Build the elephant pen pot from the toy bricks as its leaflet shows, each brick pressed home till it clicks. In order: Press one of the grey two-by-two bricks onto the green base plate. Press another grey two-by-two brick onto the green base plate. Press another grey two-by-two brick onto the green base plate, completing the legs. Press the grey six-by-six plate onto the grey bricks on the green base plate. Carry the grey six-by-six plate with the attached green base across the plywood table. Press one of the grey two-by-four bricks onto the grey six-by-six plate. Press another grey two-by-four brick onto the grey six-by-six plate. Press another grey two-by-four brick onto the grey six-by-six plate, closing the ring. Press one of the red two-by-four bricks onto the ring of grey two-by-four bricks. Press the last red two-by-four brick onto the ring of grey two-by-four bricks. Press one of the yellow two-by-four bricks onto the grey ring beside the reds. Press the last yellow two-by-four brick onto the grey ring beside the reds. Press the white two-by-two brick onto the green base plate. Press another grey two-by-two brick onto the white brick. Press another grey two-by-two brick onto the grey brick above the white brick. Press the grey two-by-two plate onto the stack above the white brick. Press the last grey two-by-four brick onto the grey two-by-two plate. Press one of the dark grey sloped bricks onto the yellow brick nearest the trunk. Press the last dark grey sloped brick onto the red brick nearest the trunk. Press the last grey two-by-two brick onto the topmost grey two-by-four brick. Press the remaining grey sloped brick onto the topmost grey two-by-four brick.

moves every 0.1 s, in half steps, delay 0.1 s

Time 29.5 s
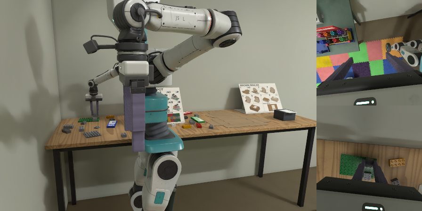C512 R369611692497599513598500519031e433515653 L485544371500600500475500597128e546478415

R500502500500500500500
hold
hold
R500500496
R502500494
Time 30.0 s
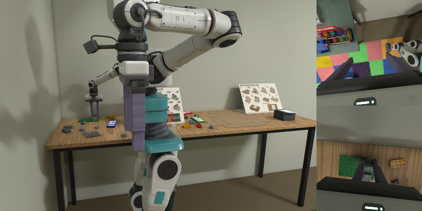C512 R369612692497599514598500519031e433515652 L485544371500600500475500597128e546478415

hold
R500502500
R500506500
R500510500
hold
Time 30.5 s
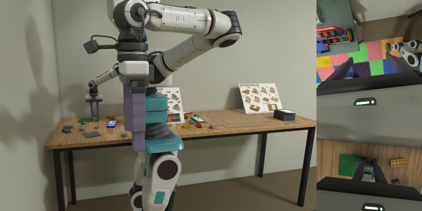C512 R370613692497599514598500519031e433515653 L485544371500600500475500597128e546478415

R502506501
R502514501
R502524501
R502524501
R502524501
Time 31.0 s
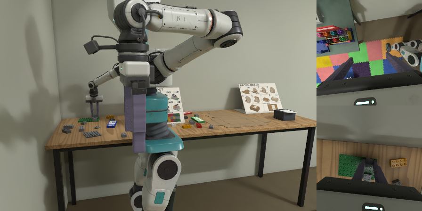C512 R370613692497599514598501519031e433516652 L485545370500600500475500597128e546477415

hold
hold
R502508501
R502498501501500498500
R503496499
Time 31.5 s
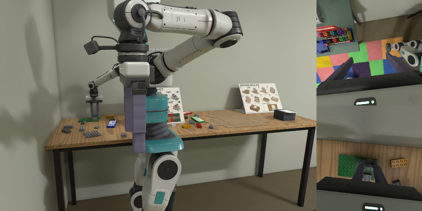C512 R369614692497599514598501519031e433516652 L485545370500600500475500597128e546478415

hold
R500500500
R499506502
R500506500
R500504500
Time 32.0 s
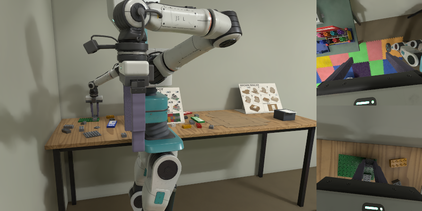C512 R370614692497599514598500519031e433516652 L485544370500600500475500597128e546478415

R500512500
R500522500
hold
R499516502
hold
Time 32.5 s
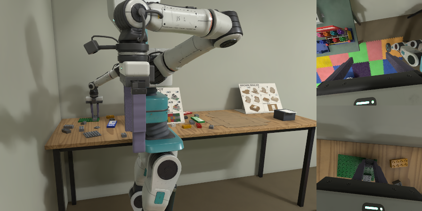C512 R370615692497599515598500518031e432516652 L485545370500600500475500597128e546477415

hold
R500510500
R500504500498500499513
R500502500
hold
hold
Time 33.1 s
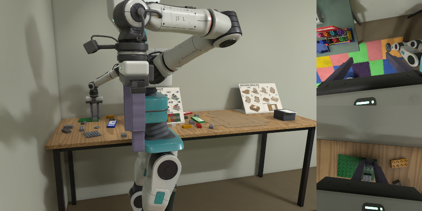C512 R370615692497599514598500519043e433516652 L485544371500600500475500597128e546478415

R500496500
R501472498
R507450500500502500508
R542450508498510499500
R580466515496522500500
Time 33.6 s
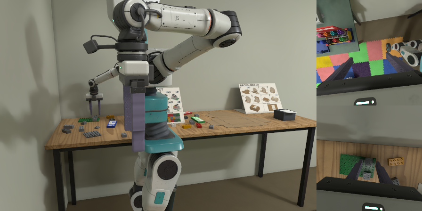C512 R370609692497599514598500518052e435514654 L485544371500600500475500597128e546478415

R601482519493528500500e583466526
R607496518493528500500e581472518
R608502516493528500500e574476514
R607502518494530498500e570474506
R607502518493530500500e567476502
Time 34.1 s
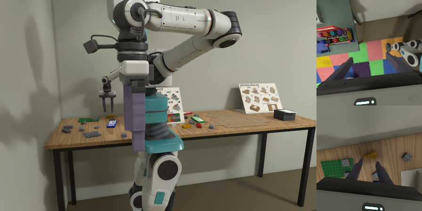C512 R400605697500600509600501491052e457505659 L485544370500600500475500597128e546478415

R609502519493528500500e567482500
R607500518493528500500
R605502517493530500500
R605508517494530501500
R598514517494526501500
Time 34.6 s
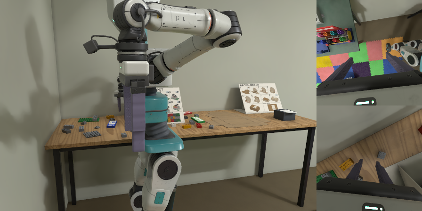C512 R429606702501600502593500463052e475499658 L485544371500600500475500597128e546478415

R565520513496516502500
R529522507497508501500
R511514502
hold
R500500500
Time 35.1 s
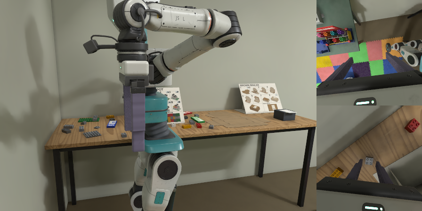C512 R441610704500600500588500453052e482500657 L485544371500600500475500597128e546478415

hold
R497504501
R498518499
R497534498
R498532499
R499522502500500500460
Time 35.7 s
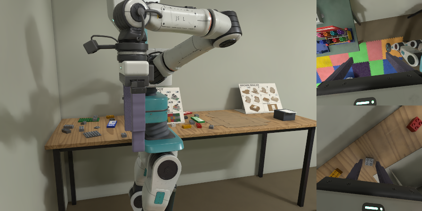C512 R441614704500600500588500453052e480502658 L485544370500600500475500597128e546478415

R500510500500500500460
R500502500500500500460
R503500499500500500460
R502500501500500500490
R500500500500500500490
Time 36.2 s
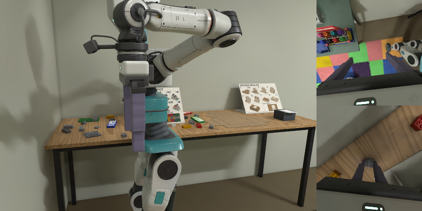C512 R441617704500600500588500453031e479504658 L485544370500600500475500597128e546478415

R500498500500500500490
R500486500
R493474496
R459466483500492500500
R421462471500482500500
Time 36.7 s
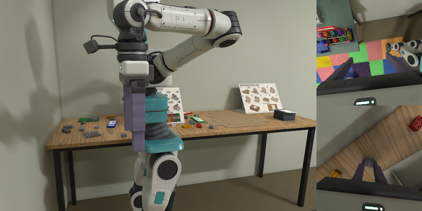C512 R440614704500600500588500453031e480502658 L485544371500600500475500597128e546478415

R400472463501476498500
R394484461500476500500
R394490461500476500500
R394490461500476500500
R393490460499474502500
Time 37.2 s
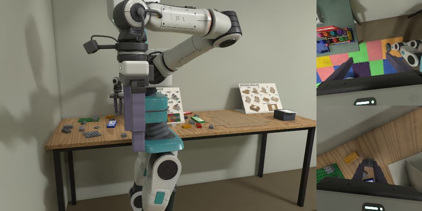C512 R415607694501600500596499472031e468501659 L485544371500600500475500597128e546478415

R393490460499474502500
R394490461502476501500
R394490461502476501500
R394492461500476500500
R394496461500476500500
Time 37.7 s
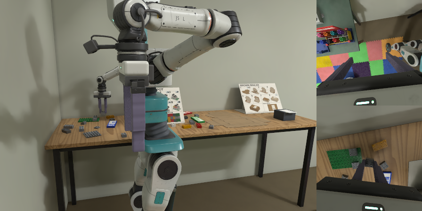C512 R385604683500600500600500496031e449507658 L485544371500600500475500597128e546478415

R394508461502476501500
R402520464502478501500
R429532474501484503500e425526462
R459538486501490503500
R482528495
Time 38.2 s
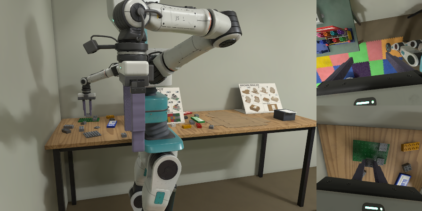C512 R361607674501600499599499516031e425516648 L485544370500600500475500597128e546477415

R497518501
R499508502500500500500
hold
hold
hold
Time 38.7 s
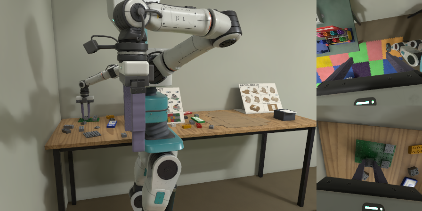C512 R357612673500600500598500519031e422519646 L485544371500600500475500597128e546477415

R503504499
R503510499498502499500
R501512498
R499510497
hold
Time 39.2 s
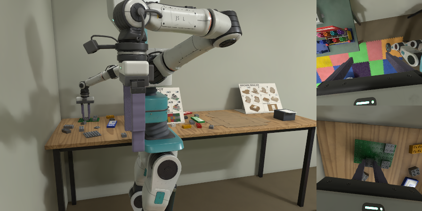C512 R357614673500600499598500518031e421520645 L485544371500600500475500597128e546477415

R500504500
R500514500
R500522500
R500522500
hold
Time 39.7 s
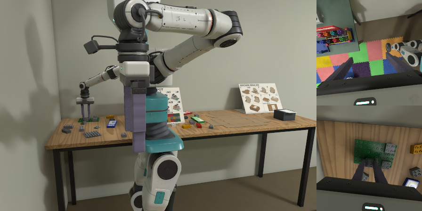C512 R357615673500600499598500518031e420521644 L485545370500600500475500597128e546477415

hold
R500510500
R500504500501500498513
R500502500
hold
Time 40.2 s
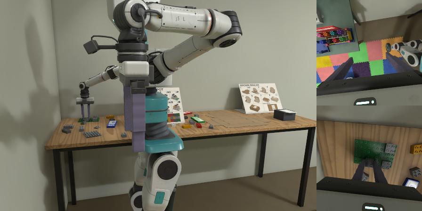C512 R357615673500600499598500518031e421520645 L485544371500600500475500597128e546478415

R503502499500500500500
hold
hold
R499494502
R499472502
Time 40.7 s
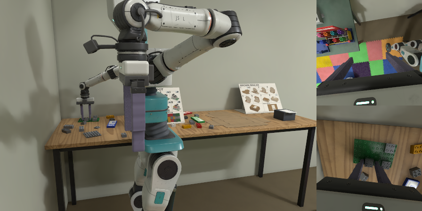C512 R357615673500600499598500518044e421520645 L485544371500600500475500597128e546477415

R507450500500498500508
R543452503494486498500
R583466507488474497500
R605482510484468495500
R612494510483464494500
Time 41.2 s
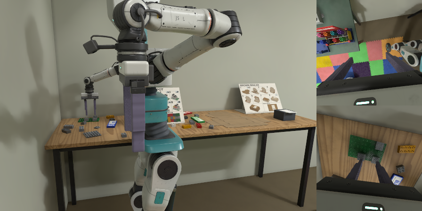C512 R369605674502600494595500531052e432514652 L485544371500600500475500597128e546477415

R614502511484464492500
R614504511484466492500
R611508511485466490500e549486512
R604514511486468489500e540492508
R570520506491478492500
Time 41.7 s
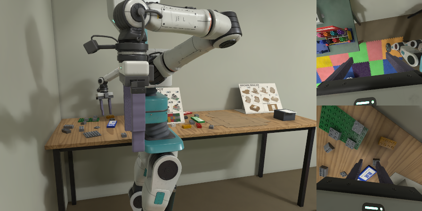C512 R400607677513598483580500560052e450507658 L485544370500600500475500597128e546478415

R533522504495490497500
hold
R502504501
hold
hold
R500518500
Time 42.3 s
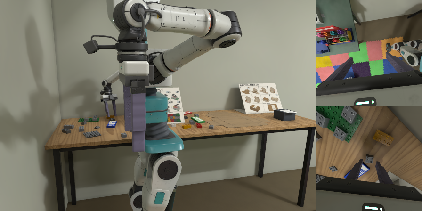C512 R407610678517597480575500566052e452507659 L485544370500600500475500597128e546478415

R500534500
R500532500
R500522500500500500460
R500510500500500500460
R500504500500500500460
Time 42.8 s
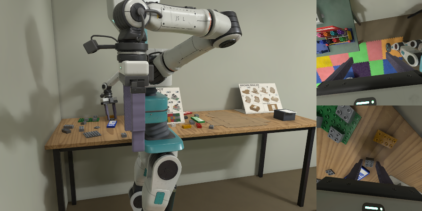C512 R407616678517597480575500566052e449509658 L485544371500600500475500597128e546478415

hold
R500500500500500500469
hold
R500498500
R500486500
R496474500500496500500
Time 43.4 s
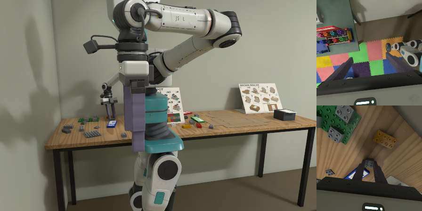C512 R407616678517597480575500566031e448509658 L485544371500600500475500597128e546478415

R482466503500472500500
R467466507500446500500
R458474511501436498500
R456484513501434498500
R458490511500434500500
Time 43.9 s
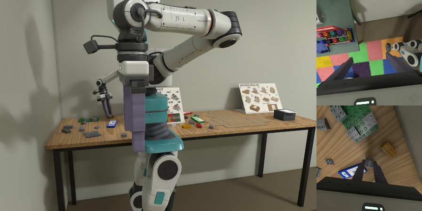C512 R401608679523597487549500587031e446509657 L485544370500600500475500597128e546478415

R458492511500436500500
R455492512500436500500
R455492512500434500500
R455492512502434501500
R454490513502434501500
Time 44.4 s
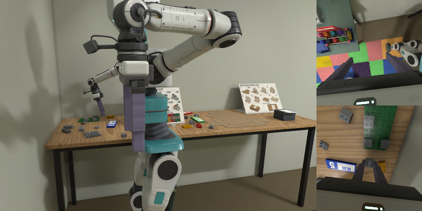C512 R388606682526596504482501598031e436513654 L485544371500600500475500597128e546478415

R452490512499434502500
R453492511499434502500e481496493
R451494509500434500500
R451494509500436500500
R451498509500436500500
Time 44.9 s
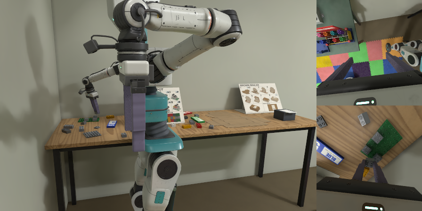C512 R376603685519597517432501574031e430513651 L485544371500600500475500597128e546477415

R451500509502434501500
R450504508502434501500
R450508508499434502500
R450516508499434502500
R452524508500438500500
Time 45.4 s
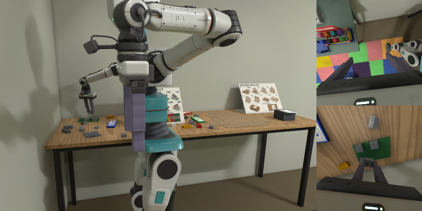C512 R361604688504597525401500514031e427515649 L485544370500600500475500597128e546477415

R465528504500452500500
R477528502502468501500e488508493
R489524502502484501500e490504494
R496514500
R500508500
